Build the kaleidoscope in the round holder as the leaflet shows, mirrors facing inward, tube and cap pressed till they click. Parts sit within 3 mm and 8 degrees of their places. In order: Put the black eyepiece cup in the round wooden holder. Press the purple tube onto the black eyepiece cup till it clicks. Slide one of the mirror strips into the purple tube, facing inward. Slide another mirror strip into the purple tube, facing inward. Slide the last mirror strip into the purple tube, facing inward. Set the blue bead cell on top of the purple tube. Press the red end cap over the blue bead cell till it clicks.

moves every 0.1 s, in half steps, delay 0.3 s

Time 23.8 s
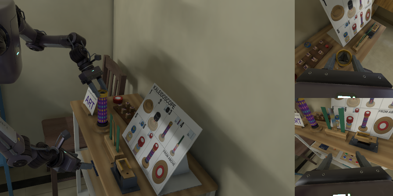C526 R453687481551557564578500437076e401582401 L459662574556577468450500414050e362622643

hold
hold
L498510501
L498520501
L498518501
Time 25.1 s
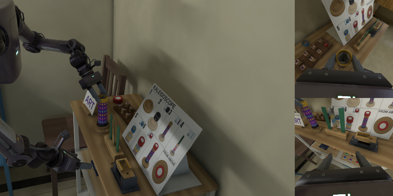C526 R453686481551557564578500437076e401582401 L459668574557576467450500413050e359624642

hold
L496512501
L496502501503500503524
L496500501
hold
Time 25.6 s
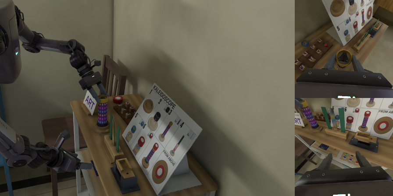C526 R453687481551557564578500437076e401582401 L459668574557575467450500413050e359623642

hold
hold
hold
hold
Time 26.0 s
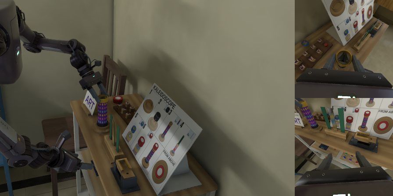C526 R453687481551558564578500437076e401582401 L459668574556576468450500413067e359623642

hold
hold
L499472498500502502500
L502446490501506502460
L508438475504514507460
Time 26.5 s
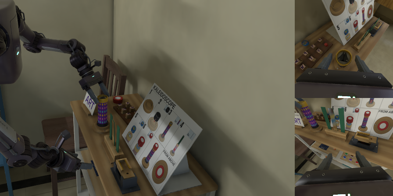C526 R453687481551558564578500437076e401582401 L459668574556577468450500413074e359623642

L512442460507524512460e607488480
L514456448511528515500e620468479
L515472446513530515500e617452476
L515484446513532515468e605448471
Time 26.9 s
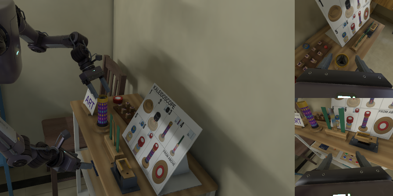C526 R453687481551558564578500437076e401582401 L460657570550579465443500418074e374622640

L514494448515530514500e596444467
L514502450516530512500e587442461
L516510450516532512500e581444453
L516518450516530510500e574444448
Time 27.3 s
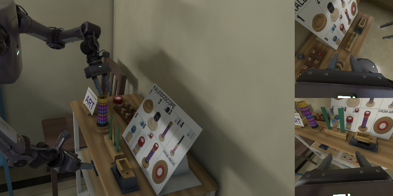C526 R453687481551558564578500437076e401582401 L464652559534587464427500431034e393614636

L515522452515528508500e565446443
L514520460513524505500e552452446
L509516471509518504500e537464455
L503508486506510501500e518482476
